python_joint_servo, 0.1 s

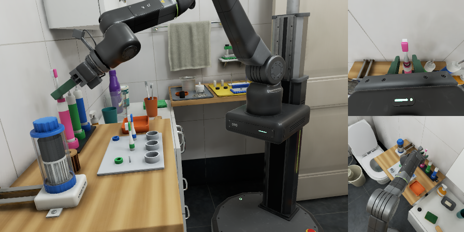R joints 13 46 57 135 -27 54, 815 -207 174, 69 -50 -52, -58 -81 1, 34. Torso joints 485. Camera 1050 515 313, -64 -70 -32, -72 69 -7
arm.servo_j([0.233, 0.807, 0.997, 2.349, -0.477, 0.939])
arm.gripper.move(0.034)
torso.move(0.485)

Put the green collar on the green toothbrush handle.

arm.servo_j([0.227, 0.790, 1.019, 2.337, -0.477, 0.955])
